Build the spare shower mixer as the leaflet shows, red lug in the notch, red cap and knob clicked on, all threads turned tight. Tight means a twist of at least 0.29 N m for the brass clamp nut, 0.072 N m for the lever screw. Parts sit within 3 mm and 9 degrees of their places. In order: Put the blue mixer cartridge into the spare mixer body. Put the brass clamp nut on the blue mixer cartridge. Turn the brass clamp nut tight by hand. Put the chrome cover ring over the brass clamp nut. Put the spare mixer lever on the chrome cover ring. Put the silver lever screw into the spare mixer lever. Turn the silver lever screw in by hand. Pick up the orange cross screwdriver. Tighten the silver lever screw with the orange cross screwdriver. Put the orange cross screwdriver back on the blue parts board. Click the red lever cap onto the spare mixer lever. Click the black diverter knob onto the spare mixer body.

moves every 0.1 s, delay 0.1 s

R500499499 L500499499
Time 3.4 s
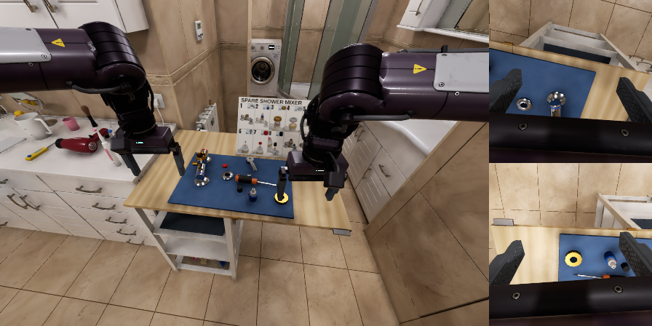C541 R536592323500600500400500499110e597512281 L442587339500600500400500499110e403507275

R500497499 L500497499
R500492499e499492502 L500491498e502492502
R500484498e499484502 L500484498e501484502
R501477498e499479501 L500478498e502479502
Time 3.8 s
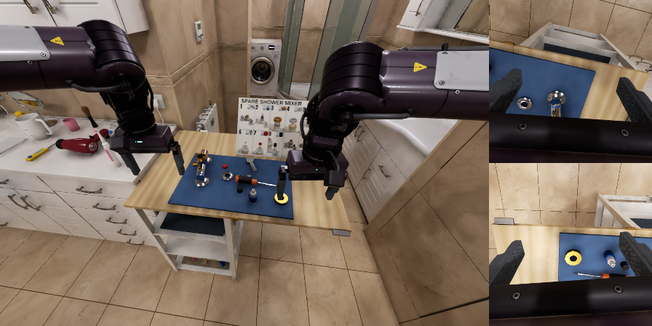C541 R536592323500600500400500499110e597513281 L442587339500600500400500499110e403508275

R501473498e498478500 L500473498e503478502
R500474499e498478501 L501474499e503478502
R500479499e498480502 L501479499e503480503
R500481499e498481502 L500480499e502481503
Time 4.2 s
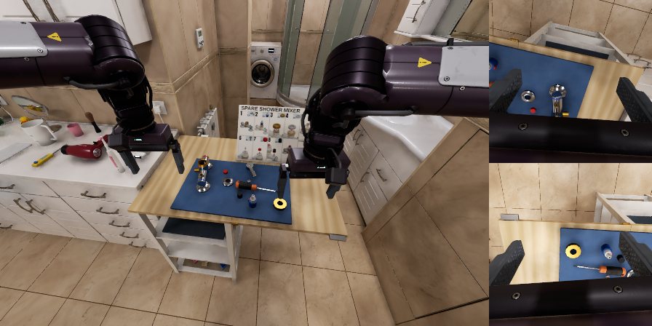C541 R536590323500600500400500499110e597513280 L443586339500600500400500499110e403507275

R500481499e498481502 L500480499e502481503
R500481499e499481502 L500481499e502481503
R500481498e499481502 L500481498e502481503
R500483498e499481502 L500483498e501482503
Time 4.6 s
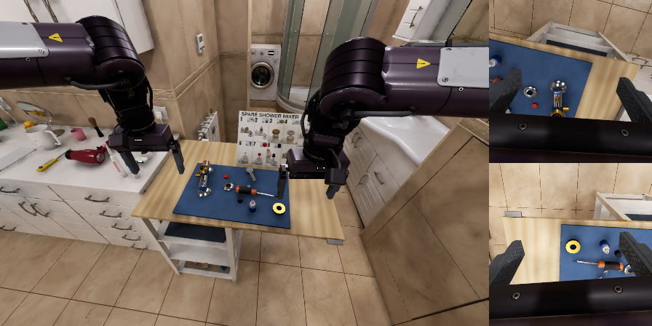C541 R536591323500600500400500499110e597513280 L442586339500600500400500499110e403507275

R500489499e499486503 L500489499e501486504
hold
hold
hold
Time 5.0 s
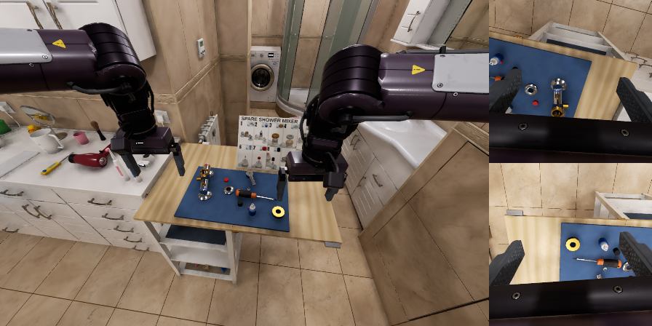C541 R536593323500600500400500499110e597512281 L442588339500600500400500499110e403507276

hold
hold
B501501500
B504506500
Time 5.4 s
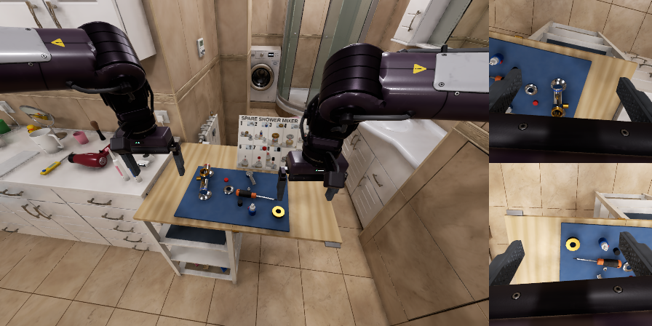C541 R536592323500600500400500499110e597512281 L442587339500600500400500499110e403507276

B508513501
B513520502
B518526503
B523533503
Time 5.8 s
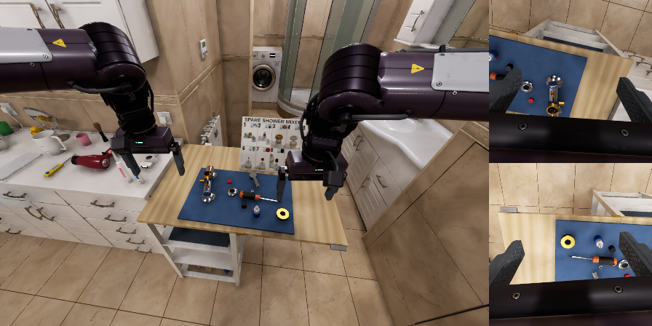C541 R535592324500600500400500499110e597512281 L442587340500600500400500499110e403507276

B526539503
B529543503
B532547504
B535551505
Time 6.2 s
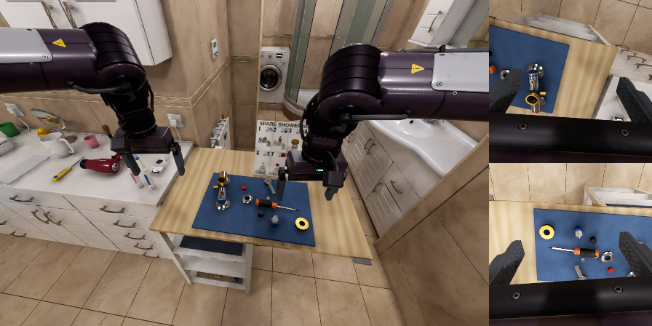C541 R536592323500600500400500499110e599512279 L442587339500600500400500499110e405507274

B536554505
B537556505
B538557505
B539557505
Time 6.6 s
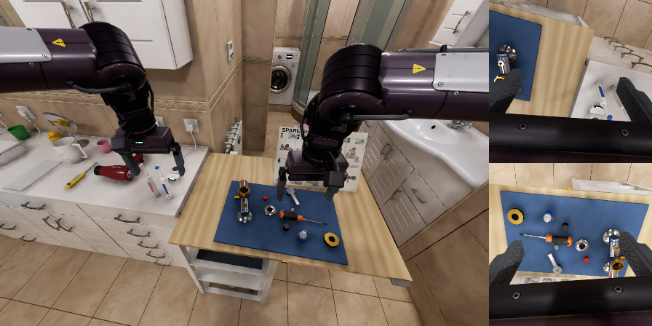C541 R536592323500600500400500499110e600512279 L442587339500600500400500499110e406507274

B538556504
B537554504
B535552504
B533549504
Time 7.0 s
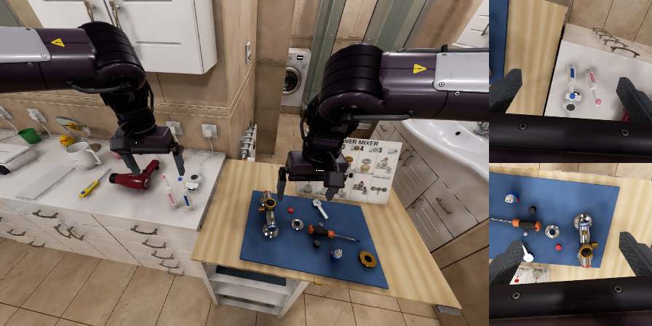C541 R536592323500600500400500499110e601512278 L442587339500600500400500499110e406507273

B530545504
B527540504
B523534503
B519528502
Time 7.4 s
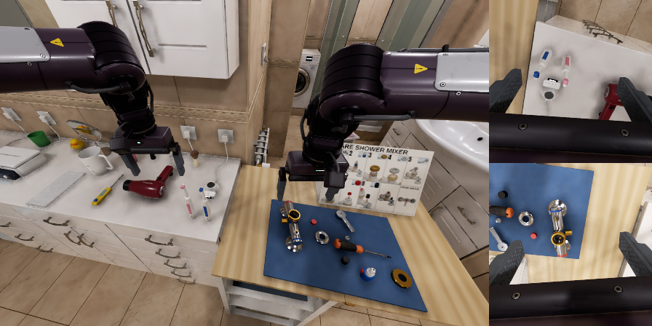C541 R536592322500600500400500499110e599512280 L443588339500600500400500499110e404507274

L504498497 B515522502
B510515502
B506508501
hold
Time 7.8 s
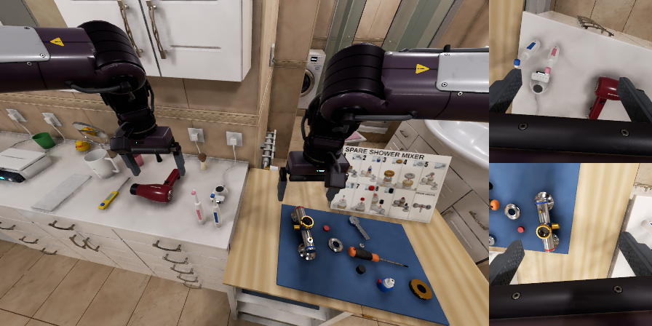C541 R537592322500600500400500500110e599512280 L443587339500600500400500499110e404507274

hold
hold
hold
hold
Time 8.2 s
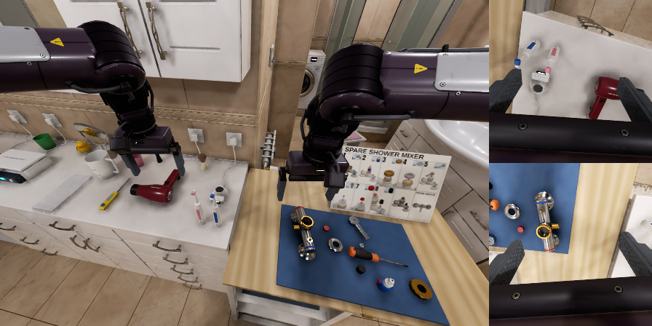C541 R536592323500600500400500499110e597512281 L442587339500600500400500499110e402507275

hold
hold
hold
hold
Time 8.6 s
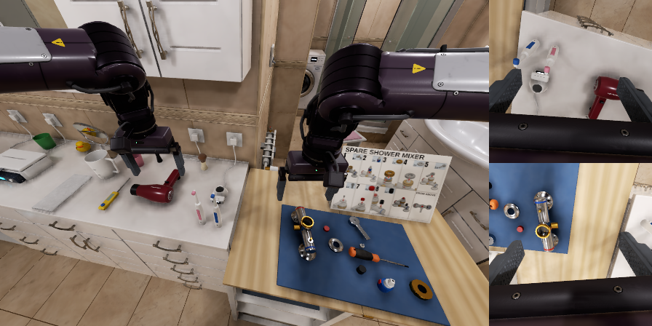C541 R536592323500600500400500499110e597512281 L442587339500600500400500499110e403507275

R513510495500497500460e506499493
R526521491500494500460e516503487
R536529488500492500460e527513485
R543534486500491500500e532522484
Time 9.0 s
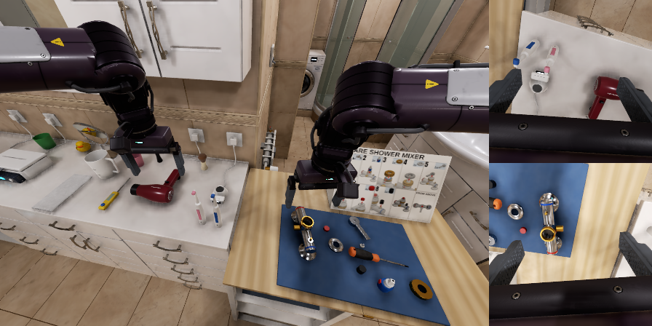C541 R544598321500600500400500493110e601513278 L443587339500600500400500499110e403507275

R546537484500490500500e533527481
R546537485500490500460e532532480
R545537485500490500460e530534478
R545537484500490499471e526533475
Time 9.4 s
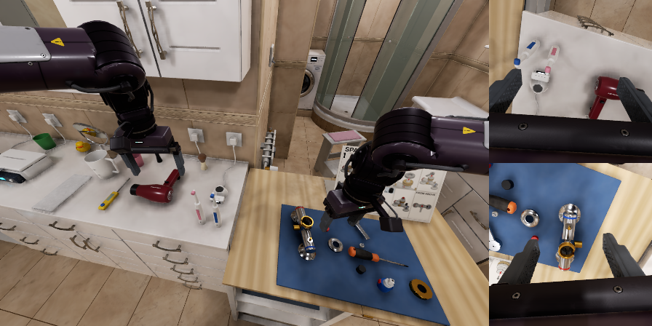C541 R566617314499600499403499476059e619529266 L442587339500600500400500499110e402507275

R544536485501490499500e523536472
R544536486501489499500e522546469
R545537486500489500500e518550467
R546537485500490499500e512541465
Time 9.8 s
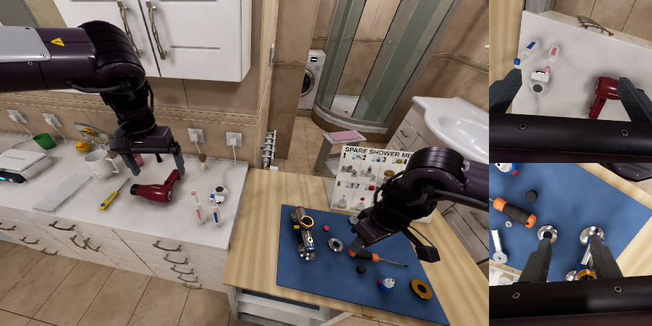C541 R583632309499600500407499462044e627543255 L442587339500600500400500499110e403507275

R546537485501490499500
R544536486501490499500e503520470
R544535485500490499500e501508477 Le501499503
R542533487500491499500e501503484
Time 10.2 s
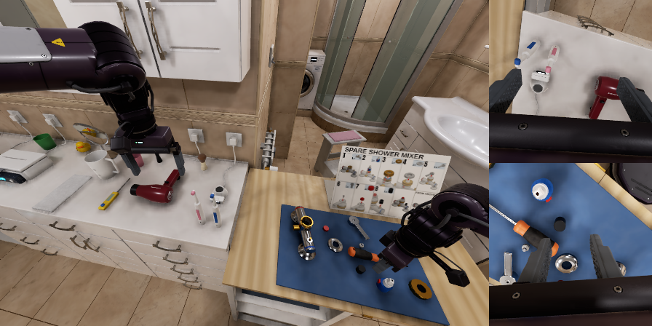C541 R603649303499600500414499449044e630559239 L442587339500600500400500499110e402507276

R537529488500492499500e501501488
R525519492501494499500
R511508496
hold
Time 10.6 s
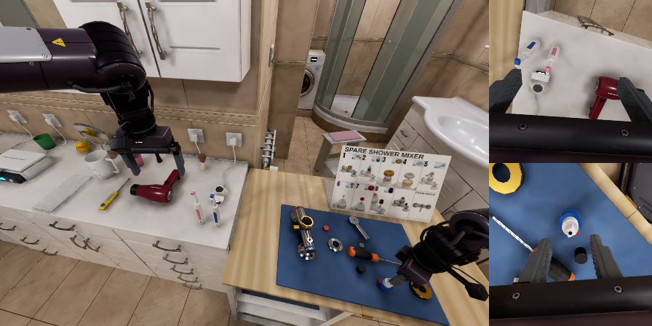C541 R616660299500600500420500440044e630559233 L442587339500600500400500499110e402507276

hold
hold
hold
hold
